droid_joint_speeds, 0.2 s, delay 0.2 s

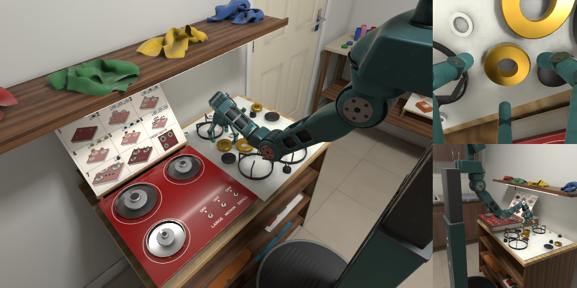R joints -2 33 81 -33 -89 -128, 588 -45 69, 0 1 -100, -55 84 0, 87, tips 0 -51 152, 45 26 152, -45 26 152. Torso joints 662. Base. Camera -42 585 834, 55 -50 -67, -71 -70 -6

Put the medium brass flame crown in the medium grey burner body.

[-0.05, -0.08, -0.21, -0.07, 0.23, 0.19, 0.41, 0.000, 0.000, 0.000, 0.000, 0.000, 0.000, 0.000, 0.000, 0.000, 0.000, 0.000, 0.000, 0.00]
